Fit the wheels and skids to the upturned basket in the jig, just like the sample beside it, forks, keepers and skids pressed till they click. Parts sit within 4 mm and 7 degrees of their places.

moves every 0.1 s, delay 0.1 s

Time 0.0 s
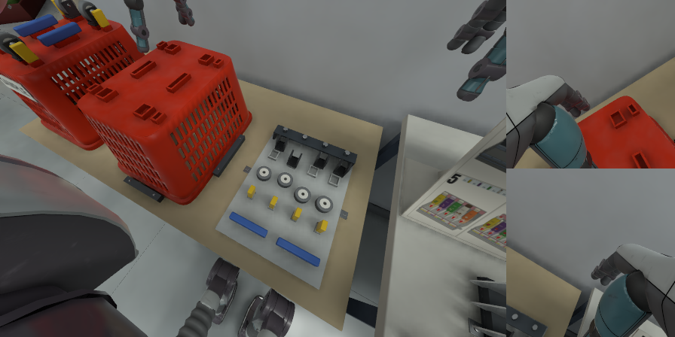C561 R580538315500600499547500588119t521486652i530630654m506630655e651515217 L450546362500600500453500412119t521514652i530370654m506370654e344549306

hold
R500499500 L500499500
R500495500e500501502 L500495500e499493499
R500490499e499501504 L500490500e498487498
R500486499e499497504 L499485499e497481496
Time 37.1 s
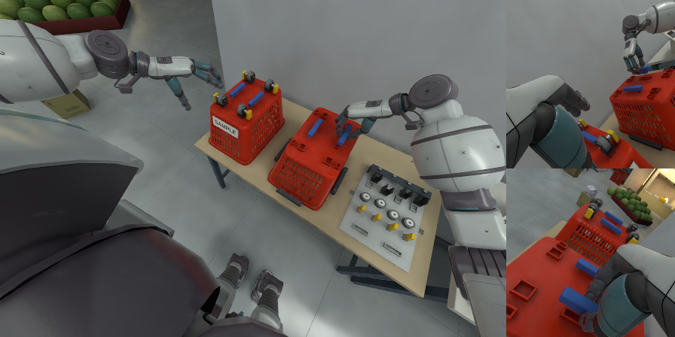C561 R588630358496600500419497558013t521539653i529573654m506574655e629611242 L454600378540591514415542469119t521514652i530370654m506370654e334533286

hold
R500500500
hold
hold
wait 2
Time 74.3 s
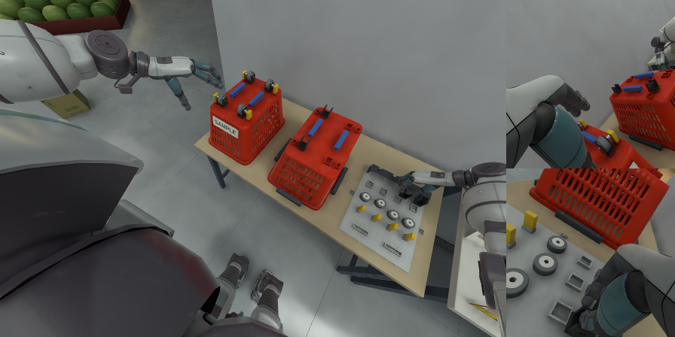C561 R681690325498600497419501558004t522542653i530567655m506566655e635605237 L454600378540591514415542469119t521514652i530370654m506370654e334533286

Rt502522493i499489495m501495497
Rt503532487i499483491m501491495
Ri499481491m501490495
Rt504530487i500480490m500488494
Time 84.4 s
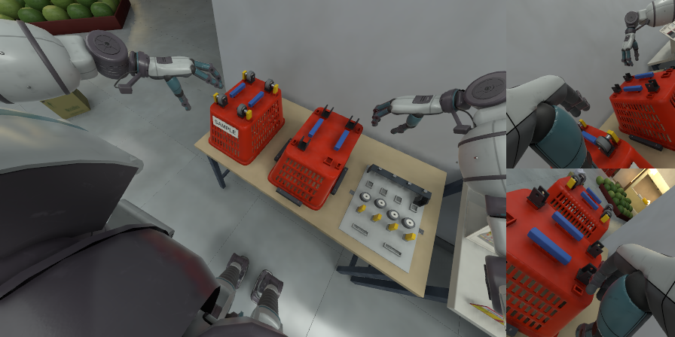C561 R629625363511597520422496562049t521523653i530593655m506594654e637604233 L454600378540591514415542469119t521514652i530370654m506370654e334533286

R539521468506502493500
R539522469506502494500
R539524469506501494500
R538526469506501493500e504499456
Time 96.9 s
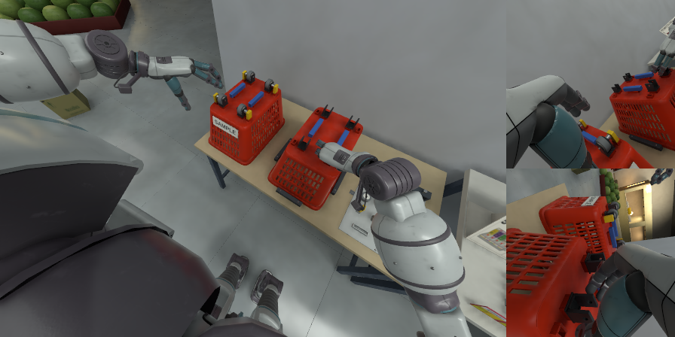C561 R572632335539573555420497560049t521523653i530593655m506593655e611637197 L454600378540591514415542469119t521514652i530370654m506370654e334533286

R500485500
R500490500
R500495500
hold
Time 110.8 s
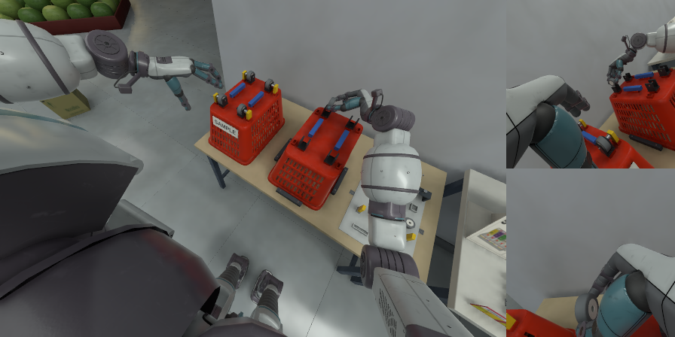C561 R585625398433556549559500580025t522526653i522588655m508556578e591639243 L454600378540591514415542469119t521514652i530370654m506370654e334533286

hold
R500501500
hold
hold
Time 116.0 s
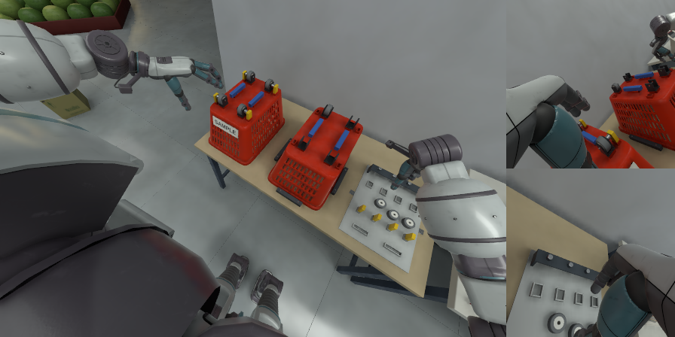C561 R647657318506596472587508549041t521516653i521600655m508554593e630620206 L454600378540591514415542469119t521514652i530370654m506370654e334533286

R519542475485504488500e499501500
R518542477486504489500e498502502
R516540479489503491500e497504500
R514537482492502493500e496505498
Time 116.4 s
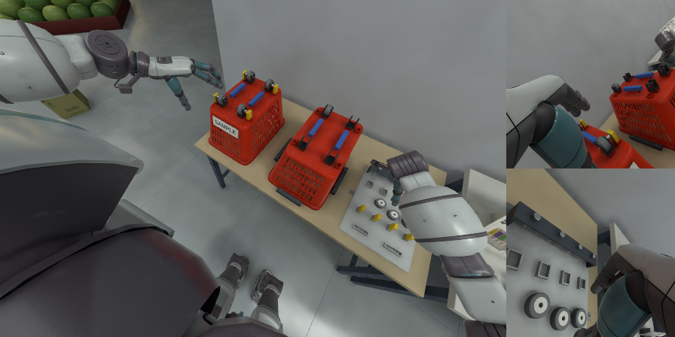C561 R656674307519586453590504543041t521516653i521600655m508554593e630621206 L454600378540591514415542469119t521514652i530370654m506370654e334533286

R512532485495501496500
R510525488498501498500
R507522489
R506518491
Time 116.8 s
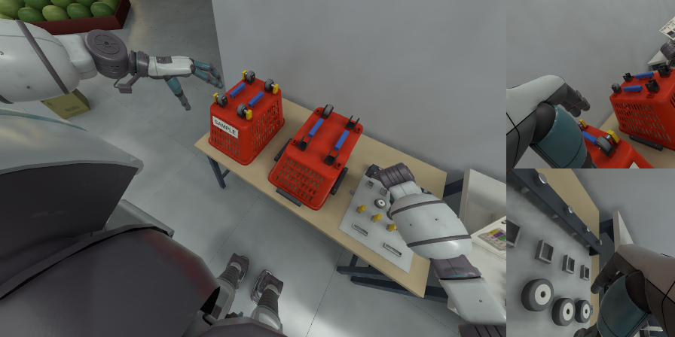C561 R661686300522582447591502540041t521516653i521600655m508554593e628622204 L454600378540591514415542469119t521514652i530370654m506370654e334533286

R504510495
hold
hold
hold
R500503500
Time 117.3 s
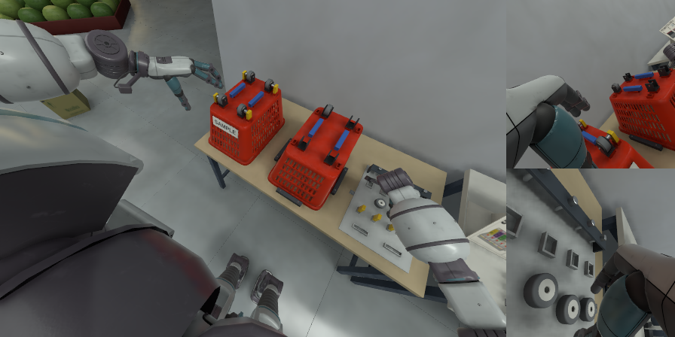C561 R662689298522582447591501541041t521516653i521600655m508554593e627623202 L454600378540591514415542469119t521514652i530370654m506370654e334533286

R501506500500500499500
R501511500
R500514500501499499500
R500515500
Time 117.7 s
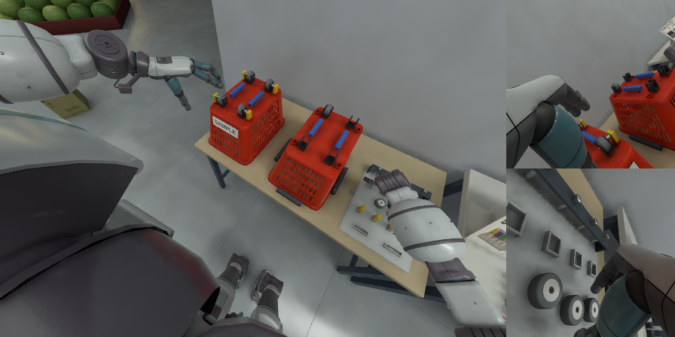C561 R663693299523582447591501541041t521516653i521600655m508554593e626624203 L454600378540591514415542469119t521514652i530370654m506370654e334533286

R500514500
R501511500
R500509499
hold
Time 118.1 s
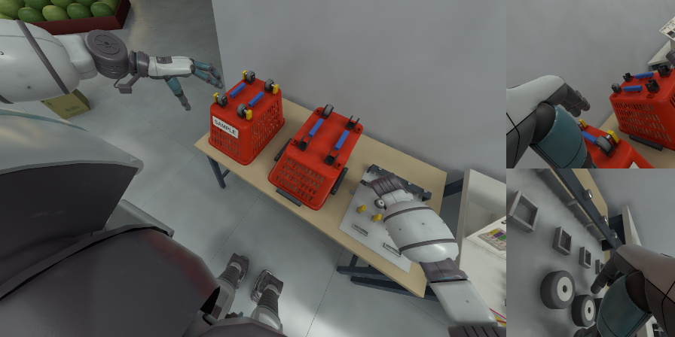C561 R663698298523582448591500541041t521516653i521600655m508554593e625626203 L454600378540591514415542469119t521514652i530370654m506370654e334533286

hold
hold
hold
R501501500500501501500t500502500i500498500
R501502500t500505500i500495500
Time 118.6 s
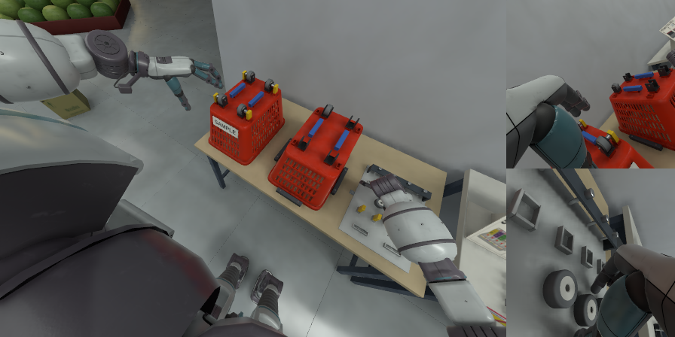C561 R663699298524582448591500541041t521516653i521600655m508554593e624626203 L454600378540591514415542469119t521514652i530370654m506370654e334533286

hold
Rt500504500i500495500
Rt500504500i501494500
Rt500504500i501494500
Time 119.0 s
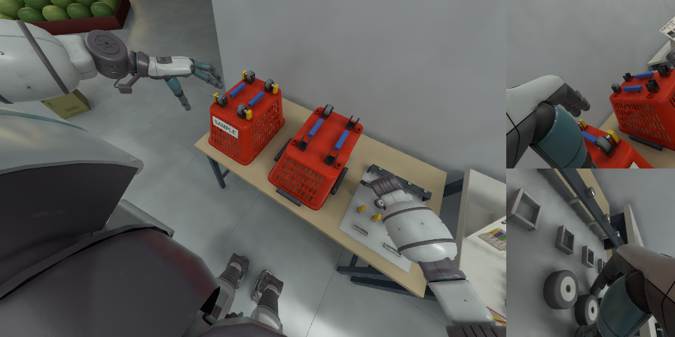C561 R663699298522582448591501540034t521520653i521595655m508554593e624626203 L454600378540591514415542469119t521514652i530370654m506370654e334533286

Rt500504500i500494500
Rt500504500i500494500
Rt501500500i500498500
Rt501506499i501493498m500500499
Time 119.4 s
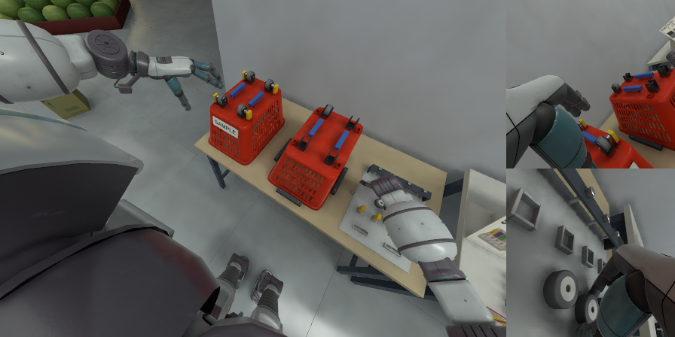C561 R663699298522582448591501541027t521524653i522589655m508554593e624626203 L454600378540591514415542469119t521514652i530370654m506370654e334533286

R500499500t501513498i502487497m500499496
R500494500t501517497i502484496
R500486500m500500496e506493498
R500477501501500501500t501517497i502484497m500500496e509490495
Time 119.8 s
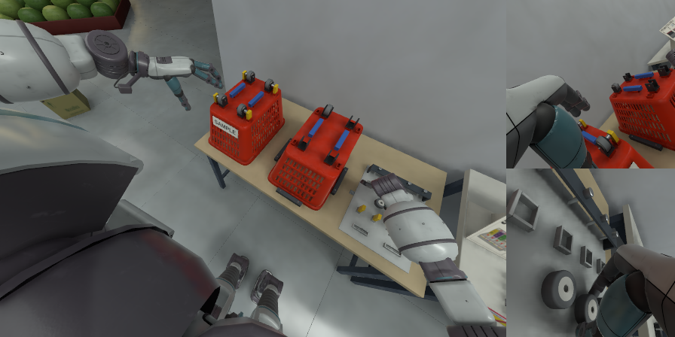C561 R663698298522582448591501541025t522525653i522587654m509554589e624626203 L454600378540591514415542469119t521514652i530370654m506370654e334533286

R499469501502499502500m500500496e511489492
R497462500504499503500m500500496e512489488
R495455501506498505500e513486485
R493448502509497508500m500500496e514484482
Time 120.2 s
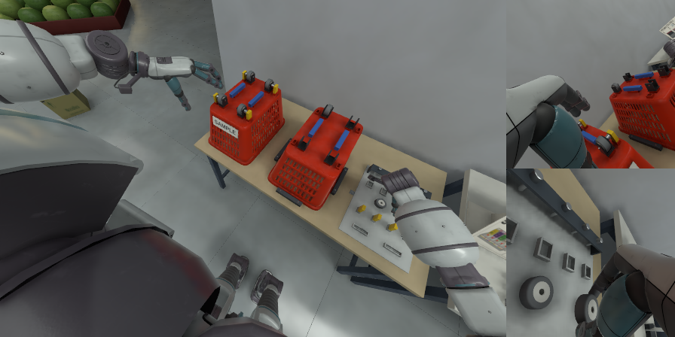C561 R662684299521585452591501542025t522525653i522587655m509554584e629621200 L454600378540591514415542469119t521514652i530370654m506370654e334533286

R490446504511497510500e513483480
R485447505512496511500m500501497e511485481
R482447508513496511500e509487484
R478450509513496511500e507490487
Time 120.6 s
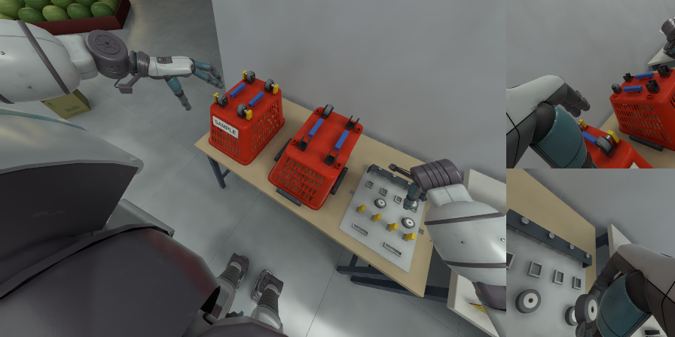C561 R656662302511594468587506548025t522525653i522587655m509555580e634615192 L454600378540591514415542469119t521514652i530370654m506370654e334533286

R475452511514496512500m500501499
R472454513514496512500
R468458514513496512500
R465462516513496512500
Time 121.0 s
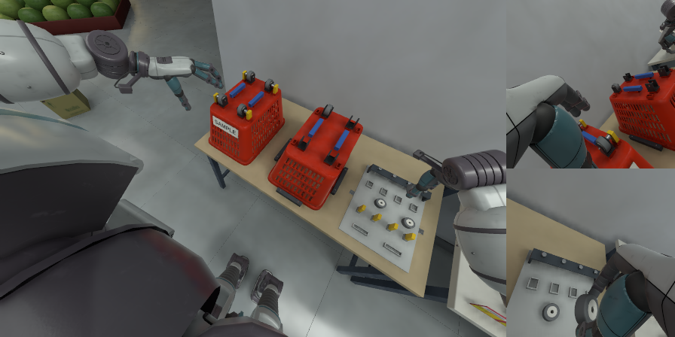C561 R646645306499599485584509554026t521525653i522587655m509556579e636612187 L454600378540591514415542469119t521514652i530370654m506370654e334533286

R463465518514496512500
R461468519514496511500
R460470519513495511500e492511508
R458474519513495512500e490513509
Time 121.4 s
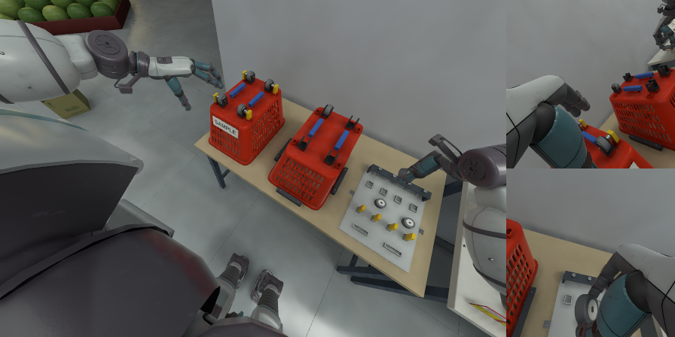C561 R628628315482598506578510562026t521525653i522587655m509556579e633616189 L454600378540591514415542469119t521514652i530370654m506370654e334533286

R457477520514496512500
R456481521514496512500
R455483522514496511500
R453486522514495511500
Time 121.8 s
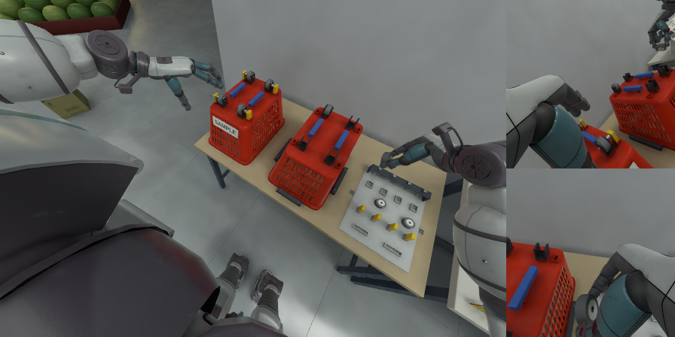C561 R609618325465591523572510569026t521525653i522587655m509556579e628622193 L454600378540591514415542469119t521514652i530370654m506370654e334533286

R453489522514495511500
R453491522514496512500
R453494523514496512500
R451498523514496511500
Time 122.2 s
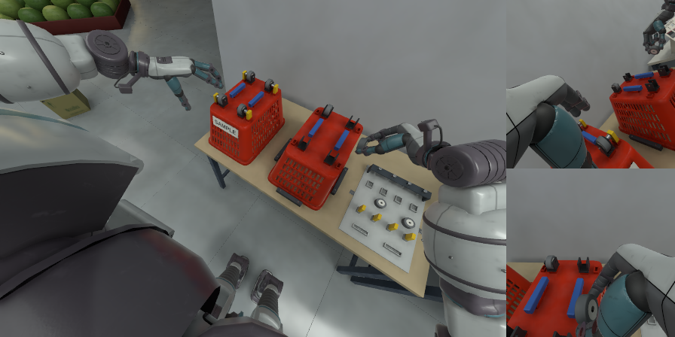C561 R588613335450578537566507575026t521525653i522587655m509556579e617632199 L454600378540591514415542469119t521514652i530370654m506370654e334533286

R451501523513496511500
R452504523512496510500
R455507522510497508500
R460511519507498506500
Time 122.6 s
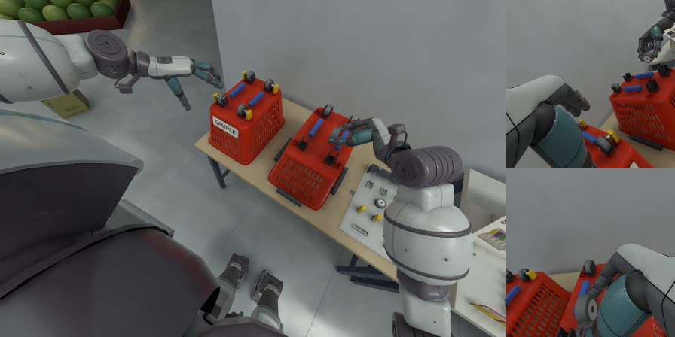C561 R568613345437563546560503580026t521525653i522587655m509556579e602643203 L454600378540591514415542469119t521514652i530370654m506370654e334533286

R466514516505499504500
R474516513
R480517509
R488516505
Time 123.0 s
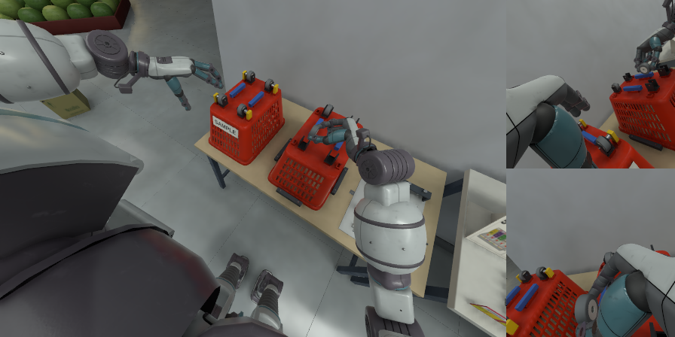C561 R554618351433557548559501581026t521525653i522587655m509556579e589649206 L454600378540591514415542469119t521514652i530370654m506370654e334533286

R494513503
R499508501
hold
hold
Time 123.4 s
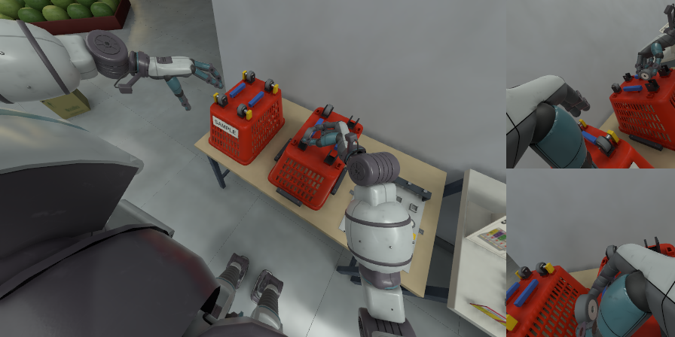C561 R552623352433557548559501581026t521525653i522587655m509556579e585651205 L454600378540591514415542469119t521514652i530370654m506370654e334533286

hold
R500502500
R500504500501499501500
R500505500
R501505500
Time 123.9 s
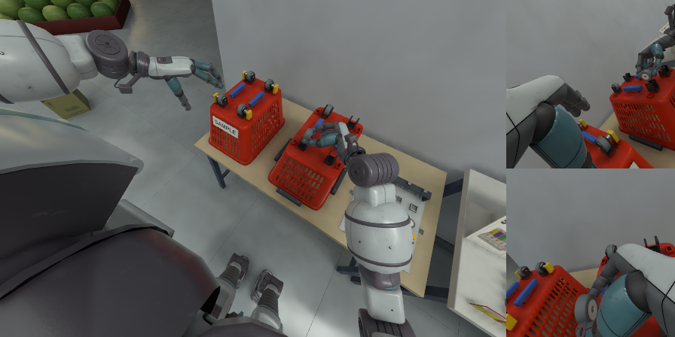C561 R552624352433556548559501581026t521525653i522587655m509556579e585651204 L454600378540591514415542469119t521514652i530370654m506370654e334533286

R500504500
R500504500
R500504500
R500504500
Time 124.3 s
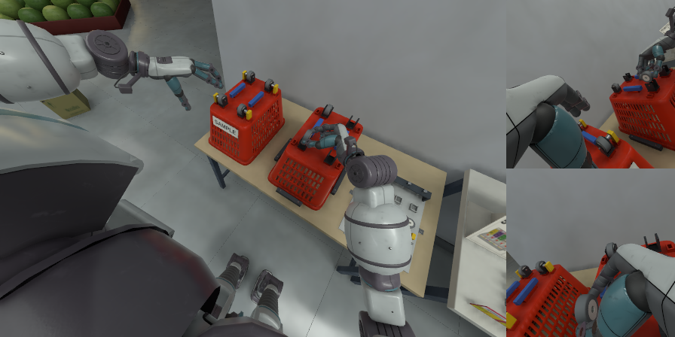C561 R552626352433556548559501581026t521525653i522587655m509556579e585651203 L454600378540591514415542469119t521514652i530370654m506370654e334533286

R500503500
hold
hold
hold
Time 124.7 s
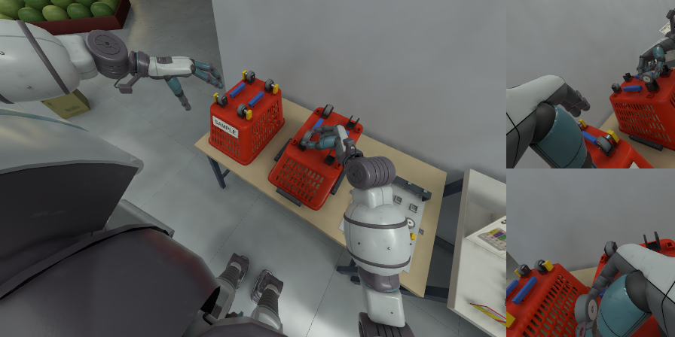C561 R552627352433556548559501581026t521525653i522587655m509556579e584651203 L454600378540591514415542469119t521514652i530370654m506370654e334533286

R500504500
R500508500
R500513500
R500514500
R499514500
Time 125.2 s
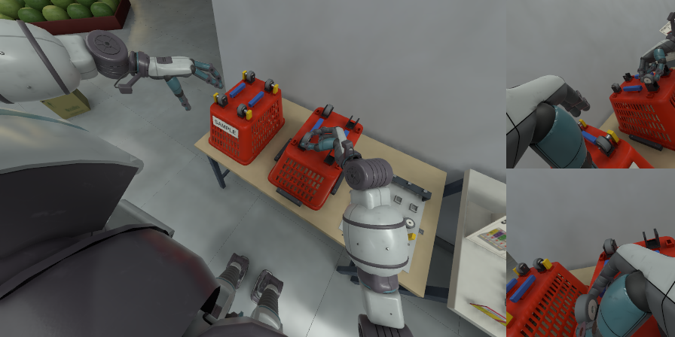C561 R552630353433556548559501581026t521525653i522587655m509556579e584651201 L454600378540591514415542469119t521514652i530370654m506370654e334533286

R499511500
R500506500
hold
hold
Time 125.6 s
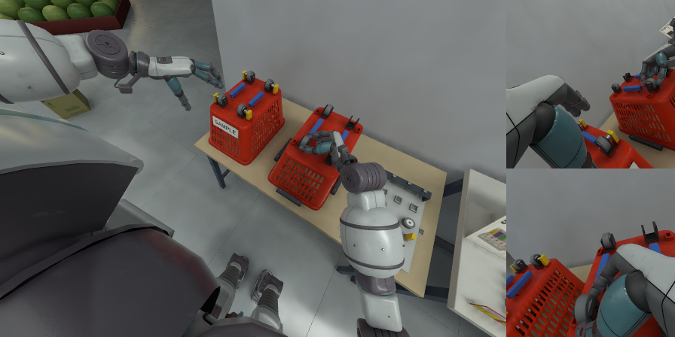C561 R552635353432556548559501581026t521525653i522587655m509556579e583652199 L454600378540591514415542469119t521514652i530370654m506370654e334533286

R500501500t500508499i501491499
Rt500499500i500499500
Ri500501500
hold
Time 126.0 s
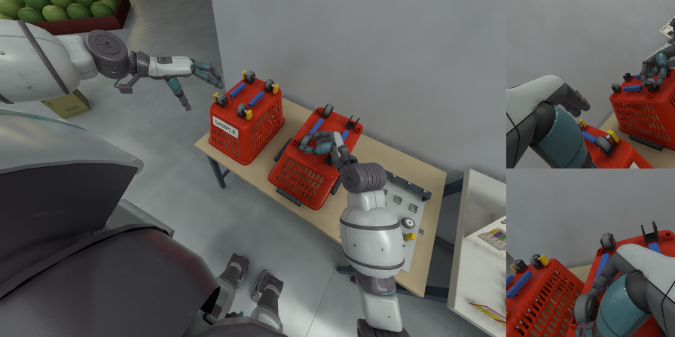C561 R552635353433556548559501581028t522524653i522588655m509556579e583652199 L454600378540591514415542469119t521514652i530370654m506370654e334533286

Rt500499500i500501500
hold
Rt500495500i499505500m500500501
Rt500493500i499511499m500499506
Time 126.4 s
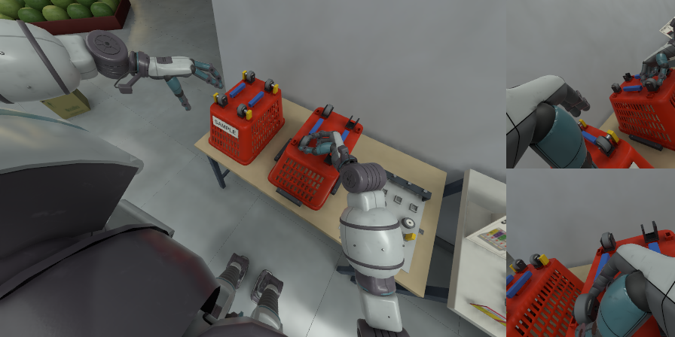C561 R552635353433556548559501581030t522522653i522590655m509556579e583652199 L454600378540591514415542469119t521514652i530370654m506370654e334533286

Rt500493500m500498509
Rt500497500i500505500m500499509
R500499500t500501500i500499500m500500507
R502494498t500499500i501500500
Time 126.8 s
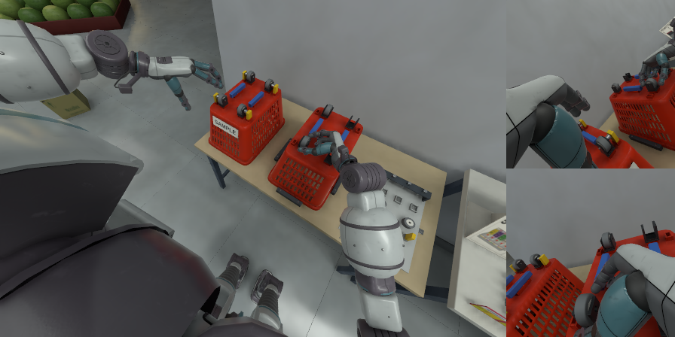C561 R552635353433556548559501581041t521516653i521600655m509554589e583652199 L454600378540591514415542469119t521514652i530370654m506370654e334533286

R504488497t500499500m500500503
R507480495t500499500i500501500e512495503
R510474493e517493504
R517468490499499498500
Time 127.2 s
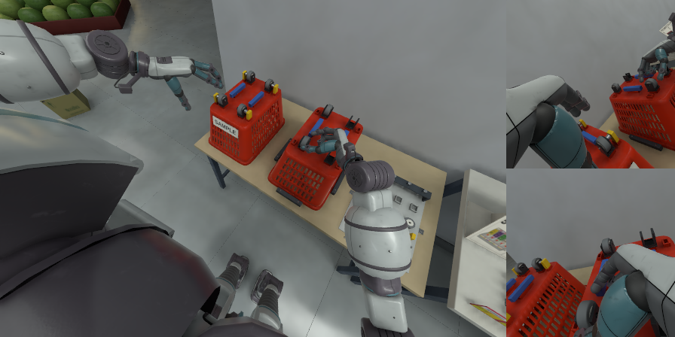C561 R554628351433556549559501581041t521516653i522600654m509554593e585651200 L454600378540591514415542469119t521514652i530370654m506370654e334533286

R523466487498498495500
R532467484498496491500
R539472482497495487500
R543480481496494485500
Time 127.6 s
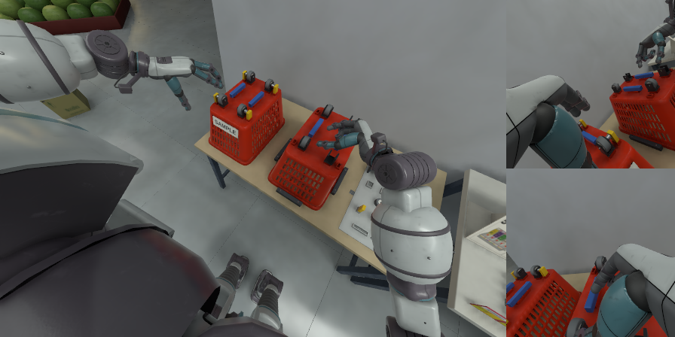C561 R565615345437563545556497583041t521516653i521600654m509554593e598645201 L454600378540591514415542469119t521514652i530370654m506370654e334533286

R544486482496493484500
R545494482496492483500
R545498482496492483500
R544502482496493483500
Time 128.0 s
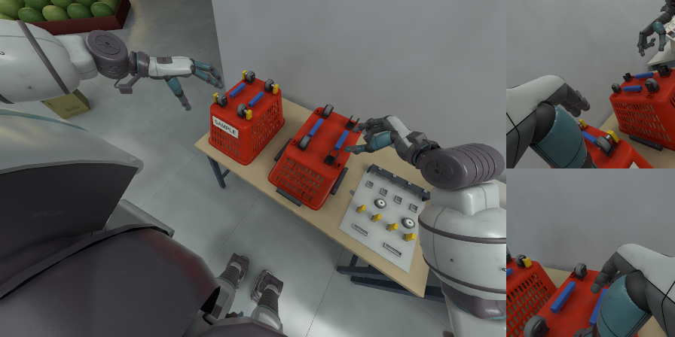C561 R584611337450579535546489588041t521516653i521600654m509554593e619631196 L454600378540591514415542469119t521514652i530370654m506370654e334533286

R543507483495493483500
R543511484495493483500
R543514484496493483500
R541518484496493483500
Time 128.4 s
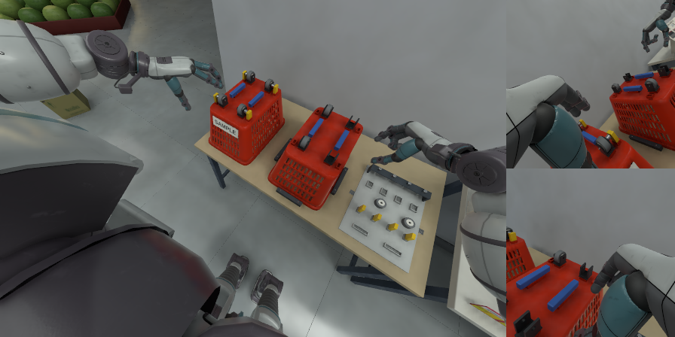C561 R603615329468591526533485593041t521516653i521600654m509554593e632617188 L454600378540591514415542469119t521514652i530370654m506370654e334533286

R540521485496494483500
R537524486496494483500
R536528486496493482500
R534531487496493482500
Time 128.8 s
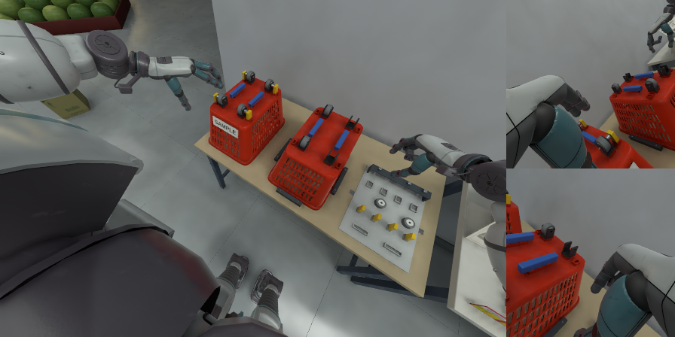C561 R621625323490598519520484597041t521516653i521600654m509554593e639606178 L454600378540591514415542469119t521514652i530370654m506370654e334533286

R533533488496494483500
R530536489495494483500
R528538490495493483500
R525541490496493482500
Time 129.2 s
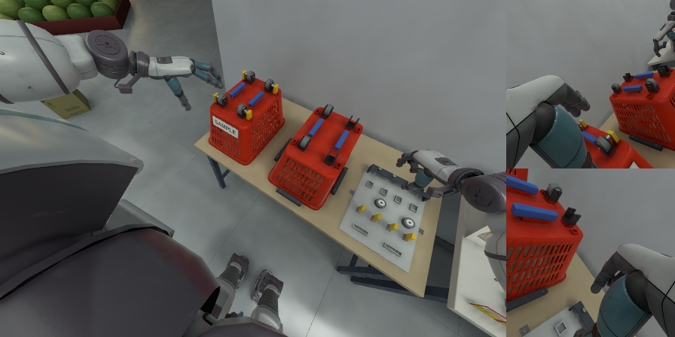C561 R635639317513598512506487599041t521516653i521600654m509554593e641601172 L454600378540591514415542469119t521514652i530370654m506370654e334533286

R523543491496494482500
R519545492496494483500
R516547494496493483500
R513549495496494483500
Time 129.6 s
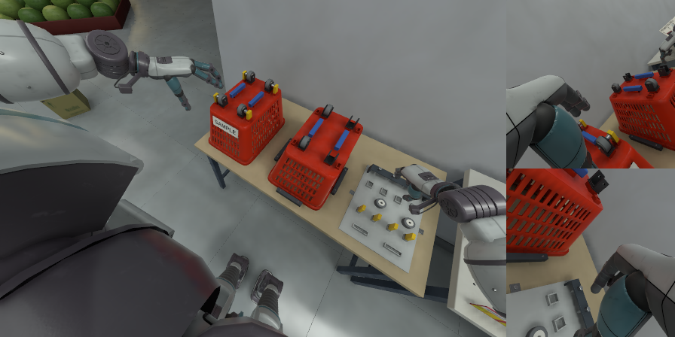C561 R646658314536593509494493600041t521516653i521600654m509554593e639602170 L454600378540591514415542469119t521514652i530370654m506370654e334533286

R511548496497494484500
R507546497498496488500
R505542498498497492500
R502535499499498495500
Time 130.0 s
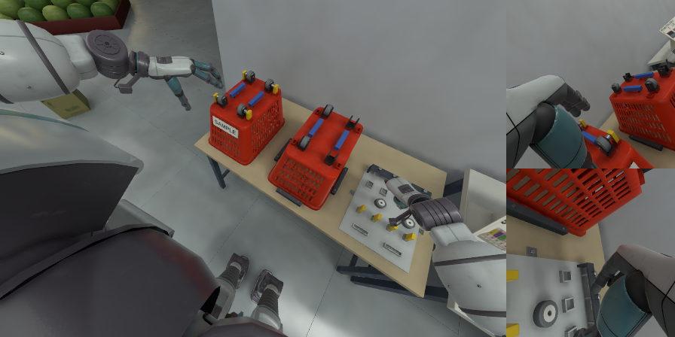C561 R651675312552585509486499599041t521516653i521600654m509554593e634609170 L454600378540591514415542469119t521514652i530370654m506370654e334533286

R502528500
R500524500500500499500
R500518500
R500511500
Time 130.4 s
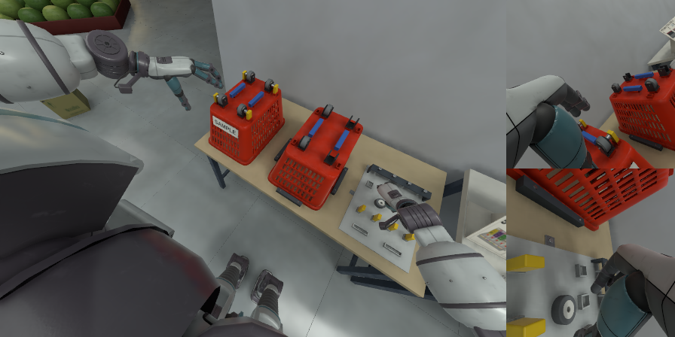C561 R652688312556582509484500599041t521516653i521600654m509554593e630615171 L454600378540591514415542469119t521514652i530370654m506370654e334533286

hold
hold
hold
R500502500
R499505500
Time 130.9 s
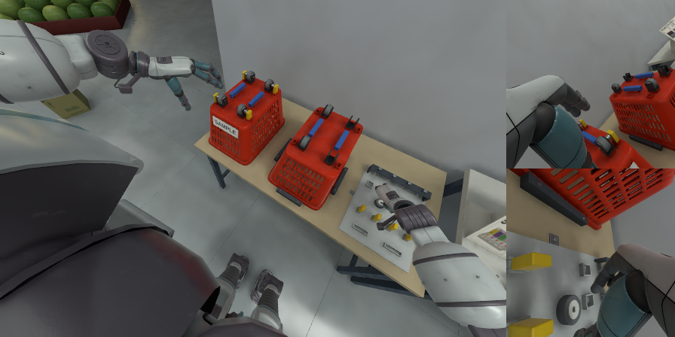C561 R652690312556582509484500599041t521516653i521600654m509554593e628617171 L454600378540591514415542469119t521514652i530370654m506370654e334533286

R499510499
R499512499
R499514500
R499513500
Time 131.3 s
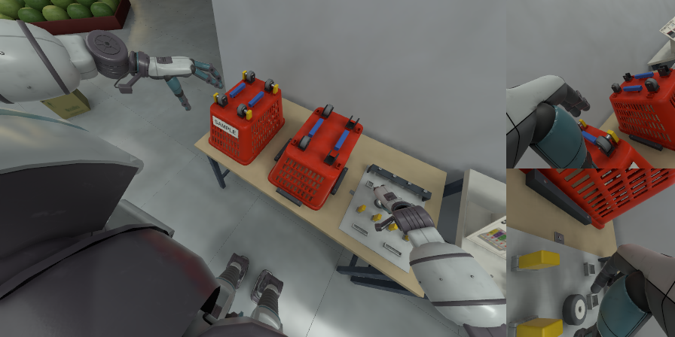C561 R652694312556582509484500599041t521516653i521600654m509554593e627618171 L454600378540591514415542469119t521514652i530370654m506370654e334533286

R500511500
R500507500
R500504500
hold
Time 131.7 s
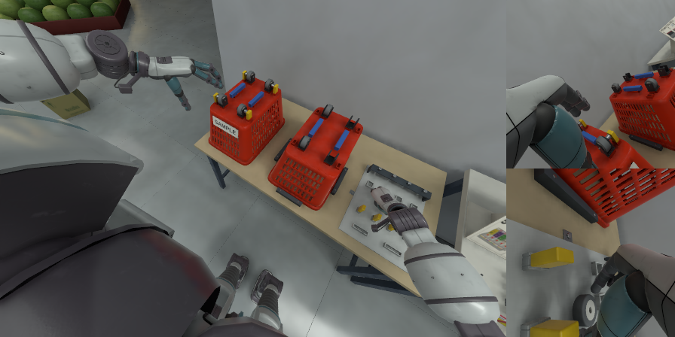C561 R651698312556582509484500599041t521516653i521600654m509554593e625620172 L454600378540591514415542469119t521514652i530370654m506370654e334533286

hold
R501501500t500502500i500498500
R501502500t500505500i500495500
Rt500505500i500495500
Rt500504500i500495500
